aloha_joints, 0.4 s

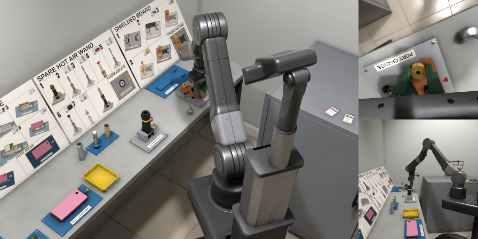R joints 2 53 76 0 51 161, 619 -88 40, 0 0 -100, -29 96 0, 25. Torso joints 428. Base. Camera -860 496 1385, 69 -23 -69, -31 -95 1
[0.041, 0.919, 1.328, -0.001, 0.896, 2.808, 0.23, 0.428, 0.000, 0.000, 0.000]

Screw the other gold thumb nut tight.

[0.041, 0.919, 1.328, 0.000, 0.898, 2.912, 0.33, 0.428, 0.000, 0.000, 0.000]
